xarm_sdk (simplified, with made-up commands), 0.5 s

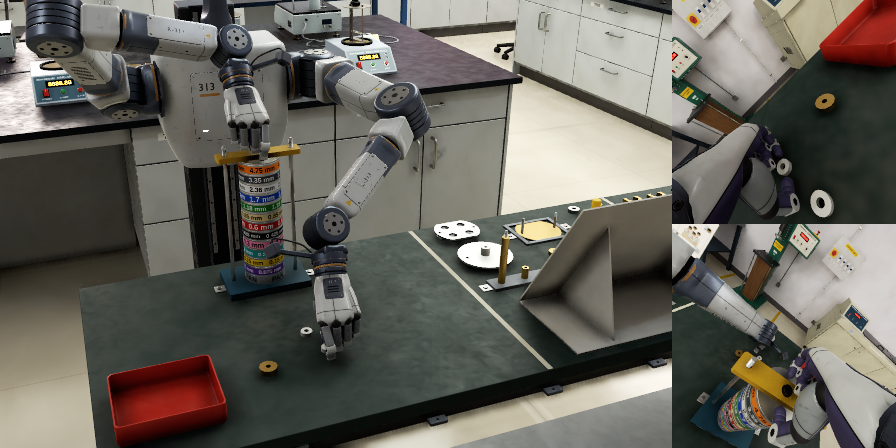R 411 -3 276, 3 0 -100, 100 3 3, 28, tips 15 17 107, 16 76 108, 6 44 68, -10 41 60, -22 41 53. L 688 45 -3, 3 0 -100, -98 17 -3, 19, tips 17 -23 106, 17 -71 107, 6 -43 74, -10 -40 66, -21 -39 60. Base. Camera 1772 -300 800, -85 29 -43, 32 95 -1
right.set_servo_cartesian([411.1, -2.6, 276.1, 178.5, 0.0, 91.5])
right.set_gripper_position(245)
right.move_thumb(15.3, 17.2, 106.9)
right.move_index(16.2, 75.9, 107.5)
right.move_middle(6.1, 43.8, 67.7)
right.move_ring(-9.8, 40.8, 59.9)
right.move_little(-22.0, 40.7, 53.5)
left.set_servo_cartesian([687.9, 45.4, -2.6, -178.1, 0.1, -99.9])
left.set_gripper_position(166)
left.move_thumb(16.7, -23.2, 106.4)
left.move_index(16.8, -70.6, 107.5)
left.move_middle(6.3, -43.3, 74.0)
left.move_ring(-9.8, -40.1, 66.1)
left.move_little(-21.3, -39.5, 59.6)
base.move(0.0, 0.0, 0.0)

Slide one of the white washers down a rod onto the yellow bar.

right.set_servo_cartesian([411.0, -2.6, 276.0, 178.5, 0.0, 91.5])
right.set_gripper_position(240)
right.move_thumb(16.0, 17.7, 106.3)
right.move_index(16.1, 76.5, 107.4)
right.move_middle(6.1, 43.8, 74.1)
right.move_ring(-9.8, 40.4, 65.9)
right.move_little(-21.8, 39.6, 59.6)
left.set_servo_cartesian([687.6, 45.3, -5.3, -178.1, 0.1, -99.9])
left.set_gripper_position(167)
left.move_thumb(17.3, -23.3, 106.0)
left.move_index(16.8, -70.7, 107.6)
left.move_middle(5.7, -43.3, 74.2)
left.move_little(-20.8, -39.7, 59.8)
base.move(0.0, 0.1, 0.0)
